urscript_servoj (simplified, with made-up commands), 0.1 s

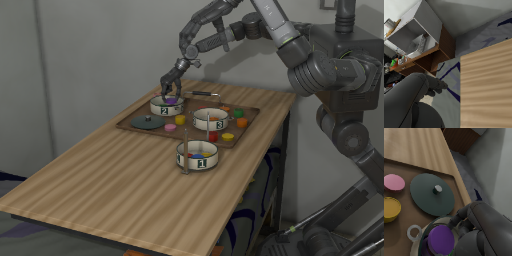R joints 94 57 -115 68 117 -34 -27, 589 -412 74, 0 0 -100, 91 41 0, 26, tips 15 19 124, 15 75 125, 6 45 63, -10 43 56, -22 42 51. L joints 107 44 -49 79 68 -109 25, 525 317 493, 0 0 -100, -100 0 0, 96, tips 15 12 123, 21 -106 124, 4 -106 125, -13 -107 122, -28 -104 102. Torso joints 283. Base. Camera 672 1602 832, -8 -91 -41, -100 9 1
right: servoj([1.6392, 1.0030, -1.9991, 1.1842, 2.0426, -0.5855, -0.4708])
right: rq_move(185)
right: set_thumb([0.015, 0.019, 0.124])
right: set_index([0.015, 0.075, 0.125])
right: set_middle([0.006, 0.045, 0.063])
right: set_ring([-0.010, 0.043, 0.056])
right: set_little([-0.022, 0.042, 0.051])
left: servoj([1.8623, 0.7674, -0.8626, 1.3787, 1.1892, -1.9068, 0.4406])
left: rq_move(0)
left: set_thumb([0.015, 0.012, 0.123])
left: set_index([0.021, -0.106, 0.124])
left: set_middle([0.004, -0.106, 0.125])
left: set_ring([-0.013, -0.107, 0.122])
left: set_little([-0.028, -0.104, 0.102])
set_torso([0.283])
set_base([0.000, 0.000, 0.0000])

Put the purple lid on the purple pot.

right: servoj([1.6122, 0.9916, -1.9891, 1.1537, 2.0507, -0.5832, -0.4959])
right: rq_move(225)
right: set_thumb([0.018, 0.052, 0.114])
right: set_index([0.019, 0.043, 0.115])
right: set_middle([0.006, 0.045, 0.064])
right: set_ring([-0.010, 0.043, 0.057])
right: set_little([-0.021, 0.042, 0.052])
